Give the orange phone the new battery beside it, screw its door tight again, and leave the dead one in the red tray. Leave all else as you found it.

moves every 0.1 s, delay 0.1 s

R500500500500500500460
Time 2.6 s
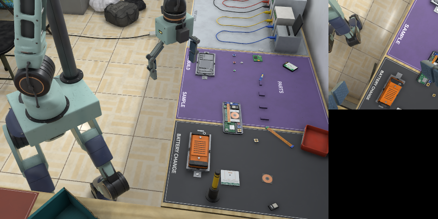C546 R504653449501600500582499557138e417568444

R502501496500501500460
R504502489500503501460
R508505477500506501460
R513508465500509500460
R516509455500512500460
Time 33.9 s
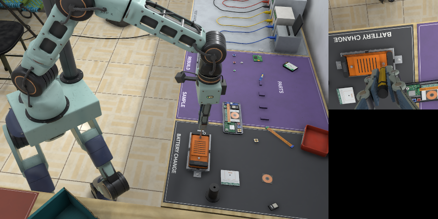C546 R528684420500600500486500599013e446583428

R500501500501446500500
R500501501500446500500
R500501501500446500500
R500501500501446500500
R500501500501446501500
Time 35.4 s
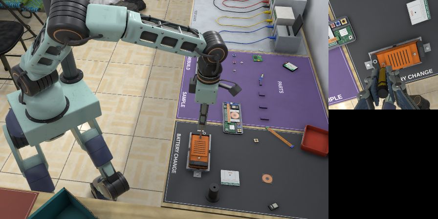C546 R527683420500600500492500400013e444588408

hold
hold
hold
R500498500500504500500
R500496500500511500500
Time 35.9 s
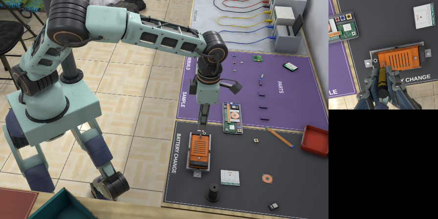C546 R527683420500600500495500400013e444589408

R500496500499526500500
R500498501499542500500
R501499501499551500500
R500500500500554500500
R500500500500554500500
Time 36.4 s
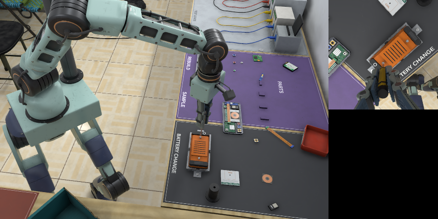C546 R528682420500600500427500432013e444586414

R500500500499554500500
R501500500499556500500
R501500500499555499500
R500500500500556499500
R500500500500554500500
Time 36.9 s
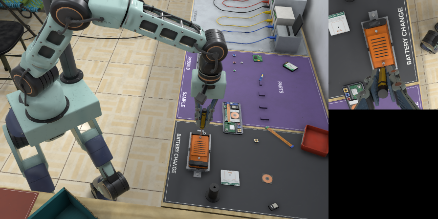C546 R528682420500600500404500527013e444584421

R500499499500555500500
R500499499499556500500
R500500500499556500500
R500501500500556500500
R500500500500556500500
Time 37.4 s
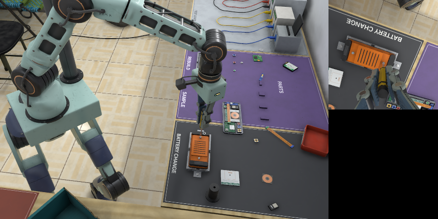C546 R528682420500600500475500597013e445583427

R500499499499554500500
R500500500499554500500
R500500500500555500500
R499500499500556500500
R499500499499556500500
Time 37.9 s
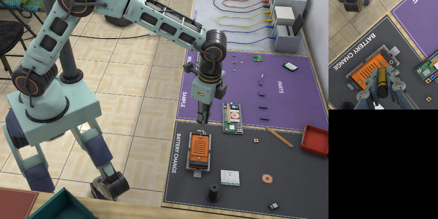C546 R528682420500600501569500572013e446583433

R499500500499555500500
R500500501499554499500
R500500500499555499500
R500499500500555500500
R500500500500555500500
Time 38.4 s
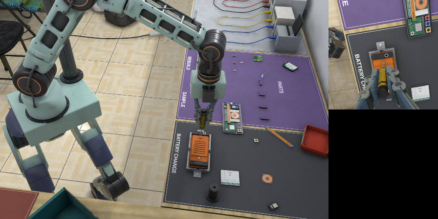C546 R527682420500600500599500487013e447582438

R500500501499555500500e503502515
R499500501499556500500
R500500501499556500500
R500500499500555500500
R500500500500552499500
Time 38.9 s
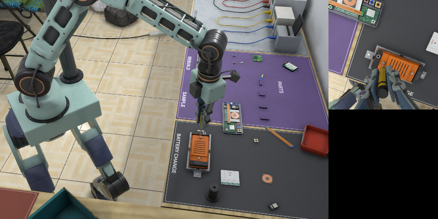C546 R527682420500600500540500408013e448583444

R500500501499541500500
R500500501499528500500
R500500500500515500500
hold
hold
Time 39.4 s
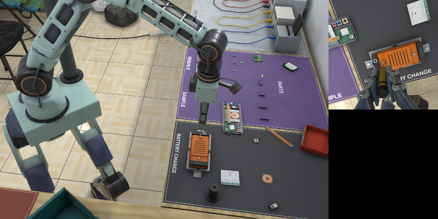C546 R527682420500600500484500401013e449584448

hold
R500501500
R500503500
R500504500
R500503500
R500502500
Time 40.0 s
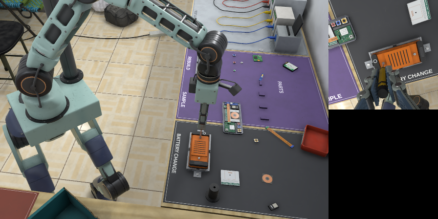C546 R527684420500600500485500401013e449584448

hold
hold
R500501500500491500500
R500501499500479500500
R500501499500465500500
R500501499500453500500
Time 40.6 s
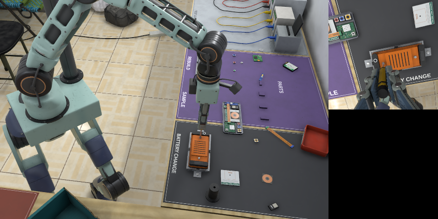C546 R527684420500600500499500400013e449584447

R500501500500447500500
R500501499501446500500
R500501499501447501500
R501501500501446501500
R501501500500445500500
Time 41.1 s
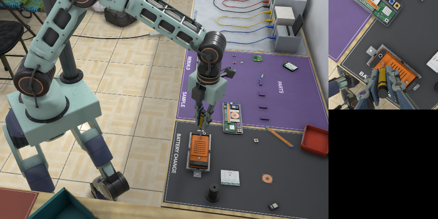C546 R527684420500600500580500440013e448583441

R500501500501445500500
R500501500501446500500
R500501500501446500500
R501501500500446500500
R501501500500445501500
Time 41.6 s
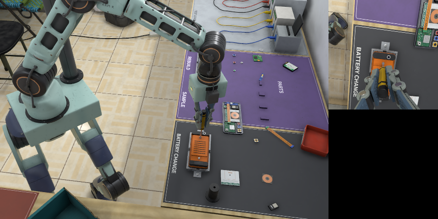C546 R528683420500600500589500546013e446582434

R500501500501446501500
R500501500501446500500
R500501501501445500500
R500501501500446501500
R500501500500446501500
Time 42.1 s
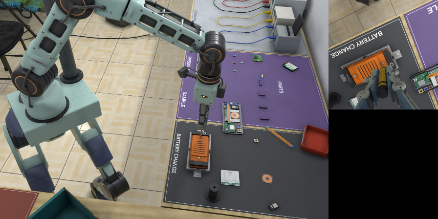C546 R528683420500600500508500600013e446583428

R500501500501446500500e499501492
R500501500501446500500
R500501500500446500500
R500501500500446501500
R500501500500446501500
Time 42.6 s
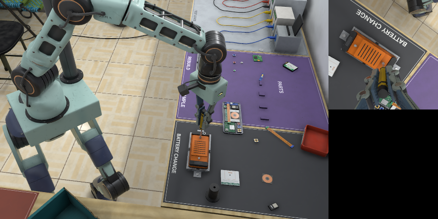C546 R528683420500600500420500560013e445584423

R499501500501446500500
R499500500501446500500
R499500500500446500500
R500500500500449500500
R500500500500460500500
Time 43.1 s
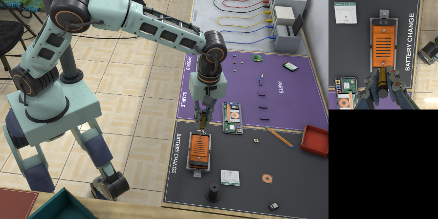C546 R527683420500600500406500465013e444585416

R500500500500472500500
R500500500500485500500
hold
hold
hold
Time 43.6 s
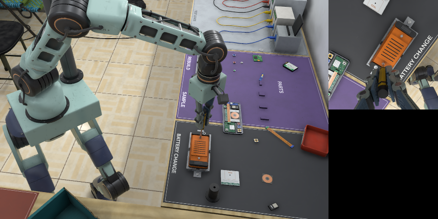C546 R527683420500600500424500435013e444586414

R500496500
R500493499500502500500
R499493493500509500500
R498496485500519500500
R497497475500531500500
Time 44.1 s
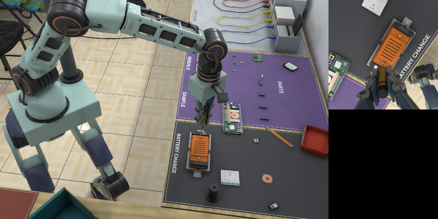C546 R527681418500600500418500442013e443585414

R496498468500540500500
R496501466500540500500
R496504468500534500500
R497506476499523500500
R498505484499514500500
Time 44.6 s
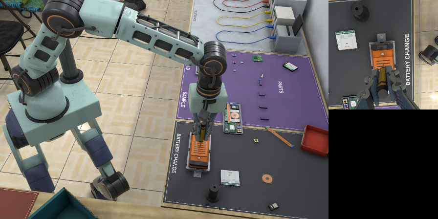C546 R525682402500600500400500504013e442585412

R499503493499507500500
hold
R500500500500500500500
hold
hold
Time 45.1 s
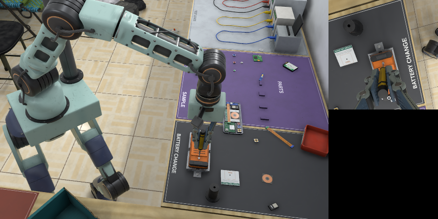C546 R525683399500600500401500513013e442586412

R500502501
R500504501
R500505500
R500505500
hold
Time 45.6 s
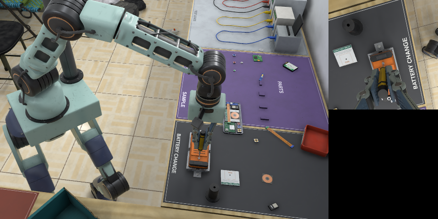C546 R525684399500600500401500513013e443586412

hold
R500503500500491500500
R500503500501480500500
R500503500501466500500
R500503500500454500500
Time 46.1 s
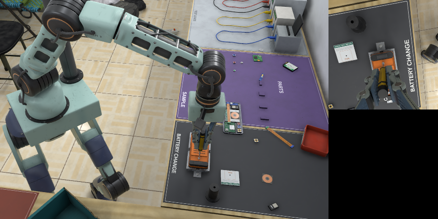C546 R525684399500600500400500499013e442586411

R500502500500448500500
R500501499501446500500
R500501499501448500500
R500500499501449500500
R500500500500460500500
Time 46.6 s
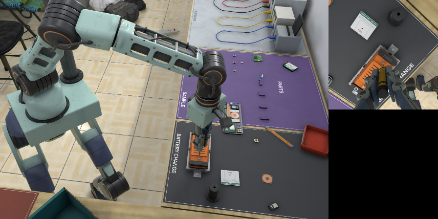C546 R525684399500600500447500415013e441589403

R500500500500473500500
R500500500500486500500
hold
hold
R500497500500504500500
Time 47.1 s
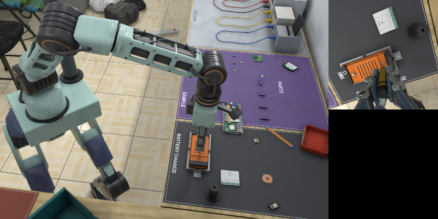C546 R525684399500600500479500402013e440590401

R500495500500511500500
R500496500500527500500
R500499500500542500500
R500500501499551500500
R500500500499553500500
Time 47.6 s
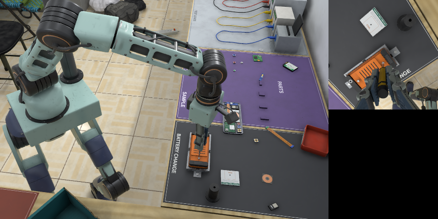C546 R525683399500600500444500417013e441589404

R501500500499555499500
R501500500499555500500
R500499500500555500500
R500500500500555500500
R500500500499555500500
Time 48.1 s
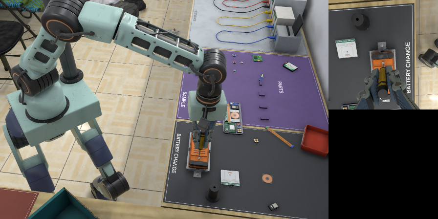C546 R525683399500600500401500515013e442586412

R501500500499555500500
R501500500499555500500
R500500499500555500500
R500500499500555500500
R500500499499555500500
